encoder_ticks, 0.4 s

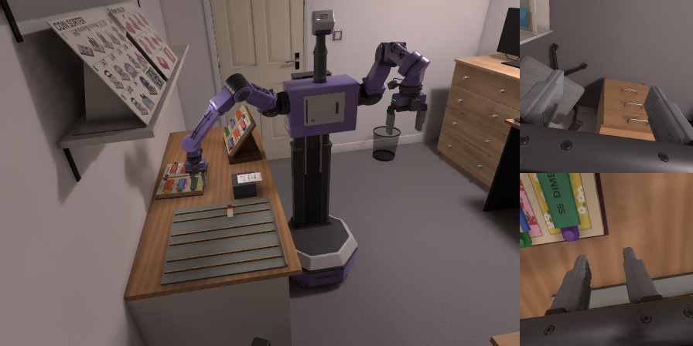R joints 131 27 -63 107 67 -48 -92, 216 -633 78, -1 0 -100, 4 100 0, 39. L joints 144 -4 15 54 30 -109 49, 589 139 410, 0 0 -100, 0 100 0, 94. Torso joints 739. Base. Camera 1563 -453 884, -86 7 -51, 13 99 -8
3535,2352,1330,3261,2806,1499,997,39,3683,2002,2215,2661,2387,803,2611,94,739,0,0,2048

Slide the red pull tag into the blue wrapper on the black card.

3516,2208,1445,3309,2816,1522,1122,39,3683,2002,2215,2661,2388,802,2611,94,738,0,0,2048
